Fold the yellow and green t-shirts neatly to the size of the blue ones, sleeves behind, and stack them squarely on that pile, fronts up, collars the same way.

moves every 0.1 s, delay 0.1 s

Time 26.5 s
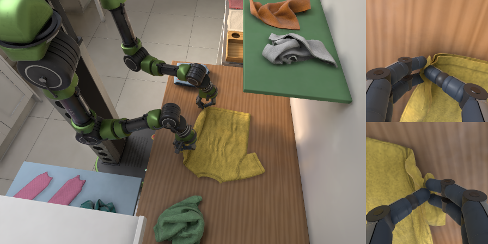C560 R501724348493600502407492537000t500496641i512507644m488507644e407694354 L528733412493600502599508488000t500505641i512491645m488492644e441693456

R518490496502500506500 L503497499502500506500
R518494496502499506500 L503498500502500506500
R518496496502499506500m500487494 L504497500501500506500
R519498496501500506500 L504498500501500507500
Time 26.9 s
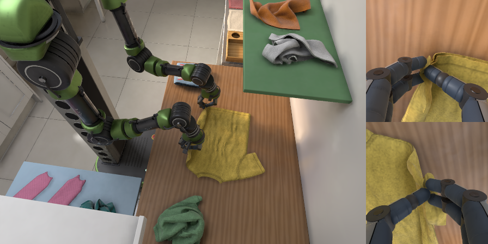C560 R507720347486599504408485537000t500496641i512507644m488507644e418694354 L529733412486599504598515488000t500505641i512491645m488492644e446692454

R519499496501500506500 L504498499501500507500
R520500496501500506500 L504499499501500507500
R521501496501500506500 L504499499502500506500
R521502495501500506500 L505499499502500506500
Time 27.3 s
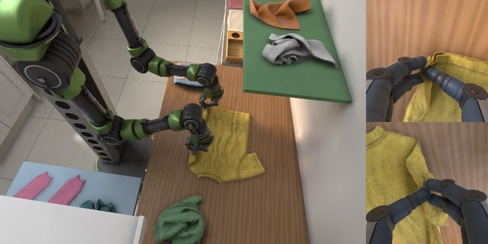C560 R513720346479598505409478536000t500496641i512507644m488507644e428693353 L530732411478597505597522488000t500505641i512491645m488492644e451691452

R521502495501500506500 L505498499502500506500
R520503495502500506500 L505498499501500506500
R519503496502500506500 L505499499501500506500
R519504496502500506500 L505499499501500506500
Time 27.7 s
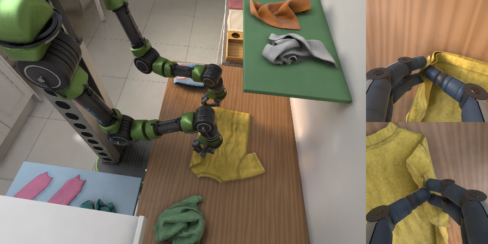C560 R520721344472596506411471536000t500496641i512507644m488507644e438691352 L532732411472596507595529489000t500505641i512491645m488492644e456689449

R518504496501500506500 L505499499501500506500
R517506496501500506500 L505500499501500506500m500514494
R516507497501500506500 L505501499502500506500
R515509497501500506500 L505501499502500506500
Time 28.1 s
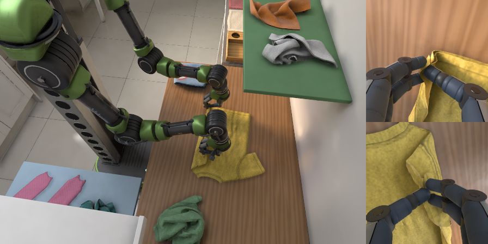C560 R526723343465593508413464535000t500496641i512507644m488507644e447688351 L533732411465593508593536489000t500505641i512491645m488492645e461687447

R515511497501500506500 L505501499501500506500t500486493
R514513497501500506500 L505501499501500506500
R513514497501500505500 L505501500501500506500
R512513498501500505500 L505501499501500505500t500485492
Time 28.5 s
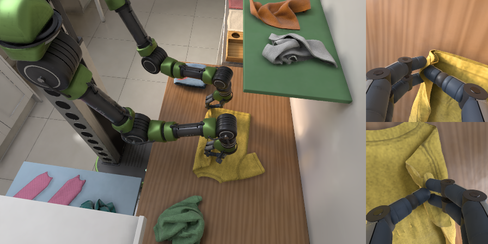C560 R531726342458590509416458535000t500496641i512507644m488507644e454685350 L535732410459591510590542490000t500505641i512491645m488493645e466685445

R510512498501500504500 L504502500501500505500
R507510499501500504500 L503501499501500504500
R506508499 L502501500501500503500
R504506499501500502500 L502500500
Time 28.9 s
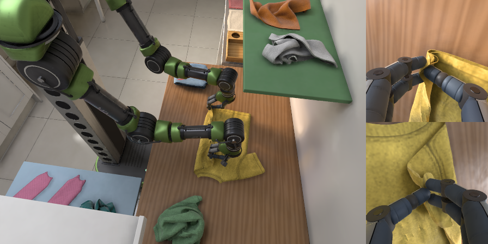C560 R534731341453588511419453534000t500496641i512507644m488507644e460682349 L537733410453588511587548491000t500504641i512491645m488493645e470683444

R503504499 L501500500500500501500
L500500500500500501500
hold
hold
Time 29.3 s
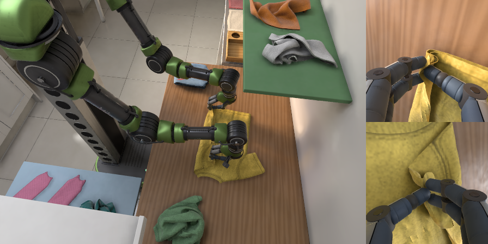C560 R536732340452587511420451534000t500496641i512507644m488507644e462680349 L538733410452587511587549491000t500504641i512491645m488493645e471682443

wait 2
R498500501 L498499501
R497500501 L496500501
R495501501 L492500502
R493501502 L489501503
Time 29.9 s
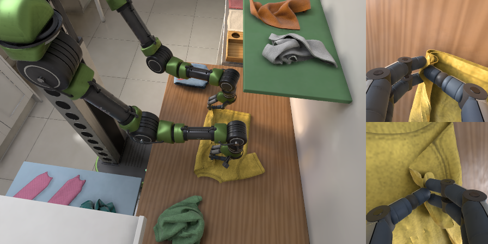C560 R535733340452587511420451534000t500496641i512507644m488507644e462681349 L537733410451587511586550491000t500504641i512491645m488493645e471682443

R492502502499501501500 L488501503
R492502502 L488500503
R494501502 L490500503
R495501501t500512494i500488495m500488495 L492500503t500488494i500514494m500512494
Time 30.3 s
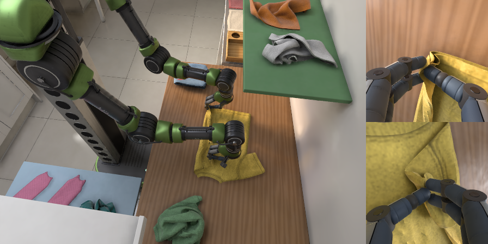C560 R533734341451587511420451535000t500496641i512507644m488507644e460682349 L534734411452587511586549491000t500504641i512491645m488493645e468684444

Rt500508496i500491496m500491496 L495500502t500492497i500510496m500509496
Rt500507497i500492497m500492497 Lt500494498i500509497m500507497
R499500500t500503499i500496498m500496498 Lt500498499i500506497m500504498
R500499500t500494503i500504501m500503501 L499499500t500506502i500499499m500497500
R501499500t500487504i500510502m500510502 L501498500t500513503i500492500m500491501
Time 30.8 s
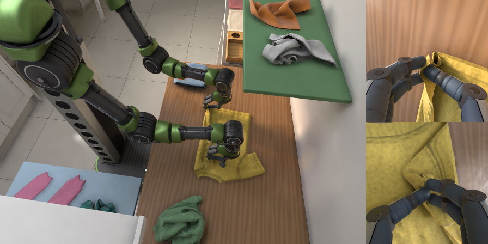C560 R532734341451587511420451535000t500495641i512507645m488507645e459682350 L532734411452587511586549491000t500505642i512491646m488492645e467684445

R502498500i500509502m500509502 L502498500t500511503i500493501m500492501
R503498500t500488502i500510501m500511501 L504498499t500513502i500490501m500490501
R504497500t500495501i500505501m500505501 L505498499t500506501i500494501m500494501
Rt500495500i500505500m500505500 L504498499t500505500i500495500m500495500
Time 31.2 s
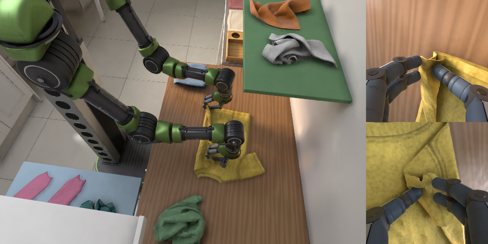C560 R533734341451586511420450535017t500483645i512516647m488516646e460682349 L533734411451587511586550491016t500517645i512484646m488484646e467684445

R502498500t500497500 L503498500t500502500
hold
R500499500 Lm500499500
hold
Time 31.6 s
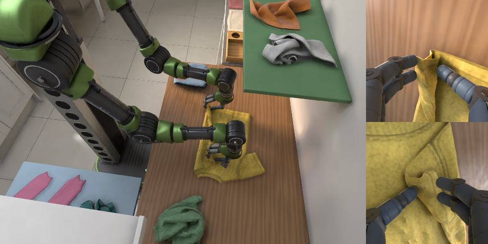C560 R534733341451586511420450535026t500478645i512521647m488521647e461681349 L534733410451587511586550491026t500522645i512479646m488479646e469683444

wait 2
R499499501500500499500
R498498501
R497497502499500497500 L499499500499500498500
R495497502499500496500 L499499500499500497500
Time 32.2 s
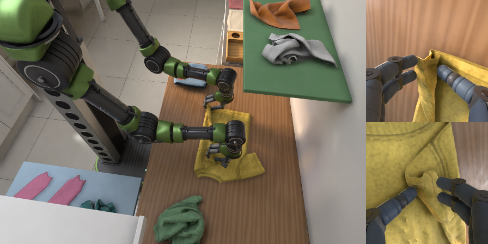C560 R534733341452587511420451535027t500478645i512521647m488521647e461681349 L534733411452587511586550491026t500522645i512479646m488479646e469683444

R494496503499500494500 L499499500499500496500
R492496503499500493500 L499499500499500495500
R491496504498500492500 L499499500499500493500
R490496504498499490500 L498499501498500492500
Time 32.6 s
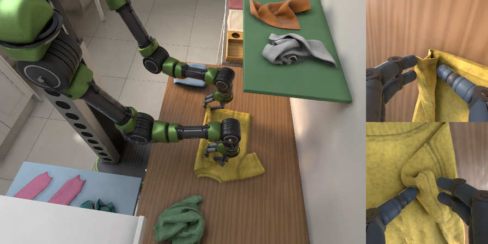C560 R533732341457590510417457535027t500478645i512521647m488521647e457683350 L535733410456589510589545490026t500522645i512479646m488479646e467684445

R490496505497499488500 L497499501498500491500
R489496505497500487500 L498499501498500490500
R489496505497500486500 L498499501498500490500
R490497504497500485500 L499499500497500489500
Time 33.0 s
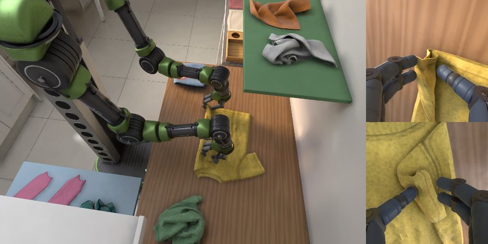C560 R530731343469595507412469536027t500478645i512521647m488521647e448688351 L534733410465593508593536490026t500522645i512479646m488479646e462687447

R492499504496500484500 L498499500497500489500
R494502504496500483500 L499499500497500488500
R495505504496500482500 L500499500497500488500
R496507505496500481500 L502499500497500488500
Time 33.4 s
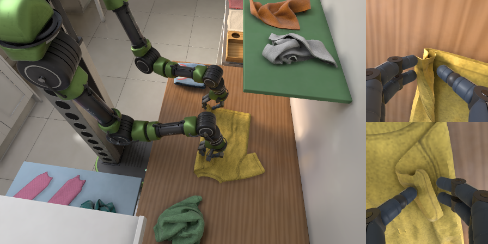C560 R528732344487599503408487537027t500478645i512521647m488521647e436691353 L535733410477597505596524489026t500522645i512479646m488479646e456689449

R497508505496500482500 L504499499497500489500
R498508505497500485500 L505499499498500490500
R500506504498500490500 L506499499498500492500
R503504503499500494500 L506500499499500493500
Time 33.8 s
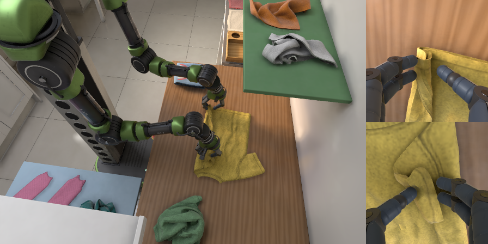C560 R528734345505600499407505537027t500478645i512521647m488521647e424693354 L536733410488599503599512488026t500522645i512479646m488479646e451691451

R507501501 L507501499499500494500
R510500499 L507501499499500495500
R514499497 L508502498499500496500
R517499496 L508502498499500497500
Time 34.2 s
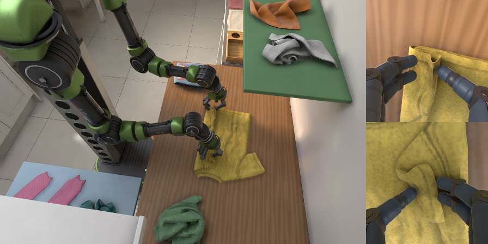C560 R531735345509600498408509537027t500478645i512521647m488521647e423694354 L539733409494600501599506488026t500522645i512479646m488479646e450691452

R520499495 L509502498499500497500
R521499495 L509502498
R521499495 L509502498499500497500
R520499495 L509501499499500497500
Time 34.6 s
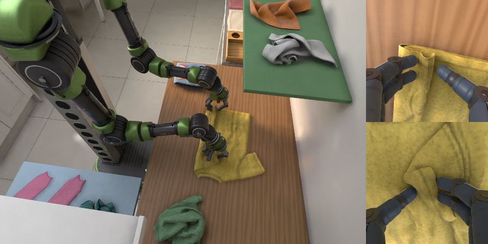C560 R537735344509600498408509537027t500478645i512521647m488521647e429693354 L542734409497600500599503488026t500522645i512479646m488479646e451691452

R519499495 L508500499499500497500
R517499495 L508499499499500497500
R517499495 L507500498499500496500
R516499495 L507499498499500496500
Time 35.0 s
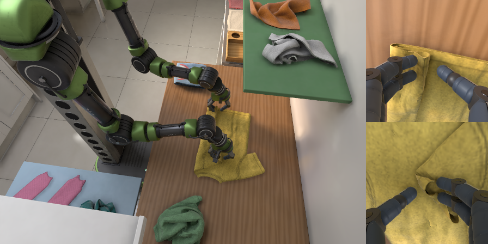C560 R543735342509600498408509537027t500478645i512521647m488521647e436691353 L545735408500600499599499488026t500522645i512479646m488479646e452691451

R517499495 L507499498499500496500
R516499495 L507499499499499496500
R517499495 L507499499500499496500
R516499495 L507499499500500497500
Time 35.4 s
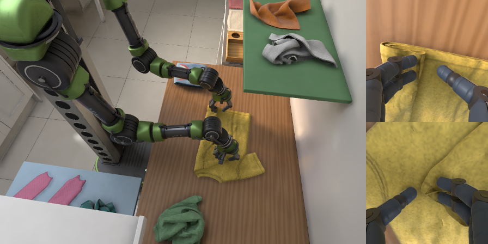C560 R549735340509600498408509537027t500478645i512521647m488521647e441690353 L548735407505600498599495488026t500522645i512479646m488479646e452691451

R517499495 L508499498500500497500
R516499495 L508499498
R516498495 L509499498
R516497495 L509497498499500499500
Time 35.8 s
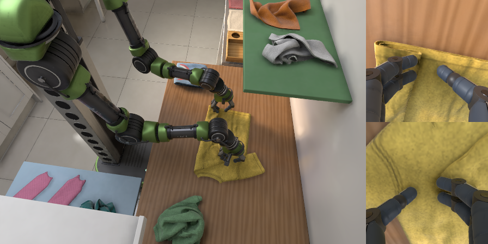C560 R554735339509600498408509537027t500478645i512521647m488521647e446688352 L550735407508600499599492488026t500522645i512479646m488479646e453690451

R516493495 L510494498
R515490496 L510491498
R515487496 L511488498
R514485496 L511486498
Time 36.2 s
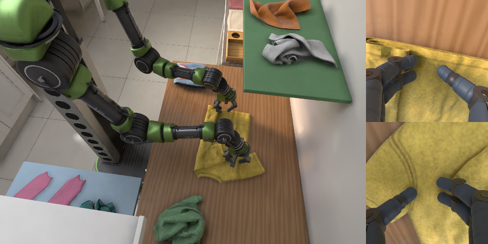C560 R560733337509600498408509537027t500478645i512521647m488521647e452686351 L554733406508600498599492489026t500522645i512479646m488479646e455689450

R513484496 L510485498
R511485497 L509485498
R509486497 L508486498
R507487498 L506488499
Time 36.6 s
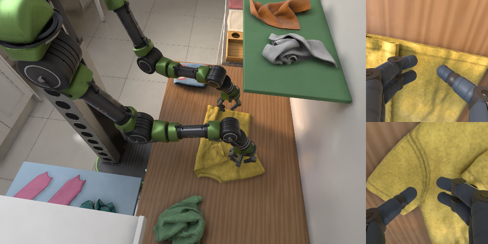C560 R564729336509600498408509537027t500478645i512521647m488521647e456684351 L557728405508600498599492488026t500522645i512479646m488479646e459688448

R506489498 L505489499
R505491499 L504491499
R503493499 L503493499
R502496500 L502496500
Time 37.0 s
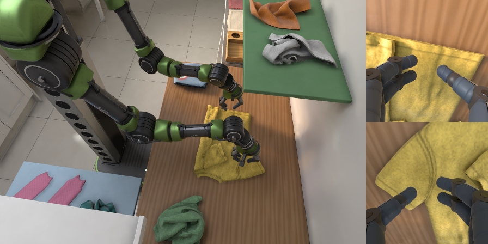C560 R566725335509600498408509537027t500478645i512521647m488521647e459682350 L559725405508600498599492488026t500522645i512479646m488479646e461687447

R500497500
hold
hold
hold
hold
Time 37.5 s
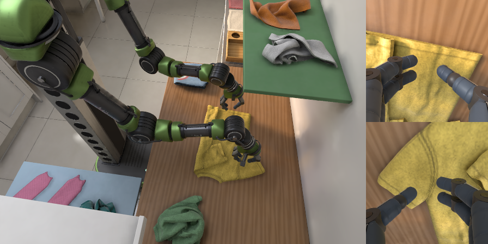C560 R567725335509600498408509537027t500478645i512521647m488521647e460682350 L560725405508600498599492488026t500522645i512479646m488479646e462687447

R501500500 L501499500
R504500499500500501500 L504500499501500501500
R508501498500501502500 L509500498501500502500
R513502496500502503500 L515502496501500503500
R516504495501503504500 L519503496501500504500
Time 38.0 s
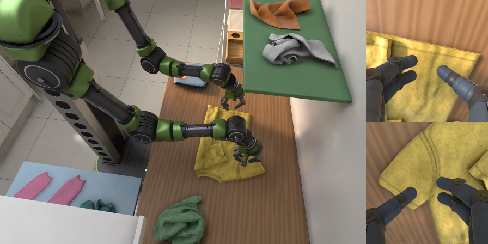C560 R568725334508600498408508538027t500478645i512521647m488521647e461681350 L562725404507600498599493488026t500522645i512479646m488479646e464686446

R518505495501503504500 L521504495501500504500
R518506495501502504500 L521505495501500503500
R519506495501502504500 L521506495501500503500
R518507495 L521507495
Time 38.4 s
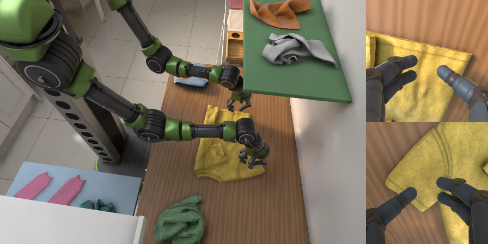C560 R574727333503600499408503540027t500478645i512521647m488521647e469676349 L569727402503600500599497488026t500522645i512479646m488479646e471682443

R518507495500502502500 L521507495500500502500
R517508495 L521508495
R517508495 L520509496
R517509496500500500500 L519510496
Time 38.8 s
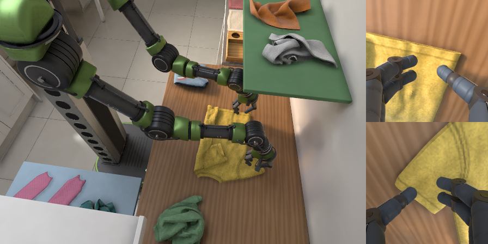C560 R580730331500600500409500542027t500478645i512521647m488521647e477669348 L576729401500600500599500488026t500522645i512479646m488479646e478677440

R517510496 L518510496
R515511497 L517511496
R513510497 L515511497
R509508498 L512509498
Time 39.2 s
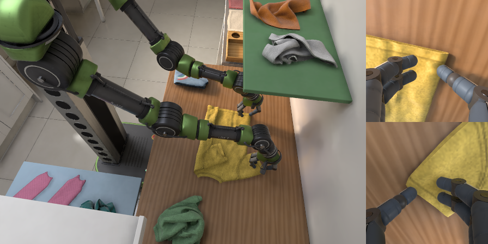C560 R586734330500600500409500542027t500478645i512521647m488521647e485661346 L582733399500600500599500488026t500522645i512479646m488479646e485672438

R506505499 L508507499
hold
hold
hold
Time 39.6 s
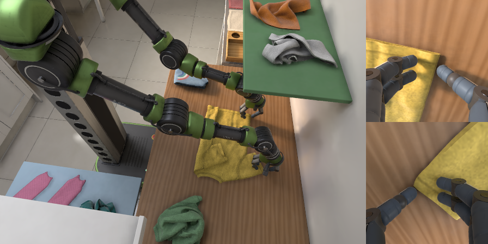C560 R589736329500600500409500542027t500478645i512521647m488521647e490655346 L585736398500600500599500488026t500522645i512479646m488479646e488668436

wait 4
R498497501
hold
hold
hold
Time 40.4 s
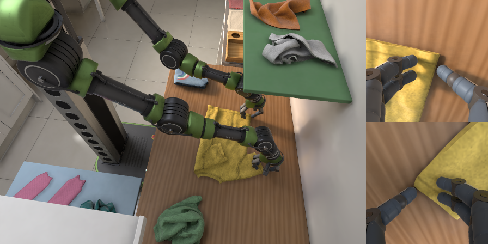C560 R589736329500600500409500542027t500478645i512521647m488521647e490655346 L585736398500600500599500488026t500522645i512479646m488479646e488668436

R497499500
R496500499 L499501501
R496502497 L499503500
R496504496 L499505500
R496505496 L499505500
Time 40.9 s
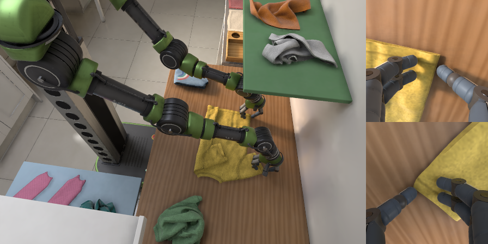C560 R588737328500600500409500542027t500478645i512521647m488521647e490655346 L585737398500600500599500488026t500522645i512479646m488479646e488668436

R497504497 L499505501
R497503499 L499504501
L498504501
R497502500 L499503501i500500501
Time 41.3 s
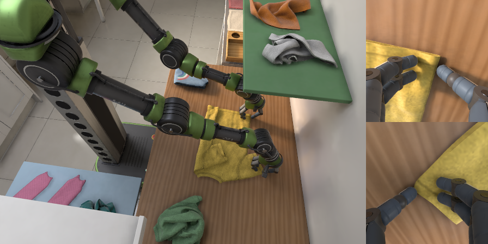C560 R588738328500600500409500542026t500478645i512521646m488521646e491653345 L585738398500600500599500488026t500522645i512479646m488479646e489668436

hold
Li500499501m500499501
R497501500i500501501m500501501 L499502501
Rt500503500i500498501m500498501 Lt500498500i500502501m500502501
R496501500t500507498i500496499m500496499 L497502501t500496499i500503500m500503500
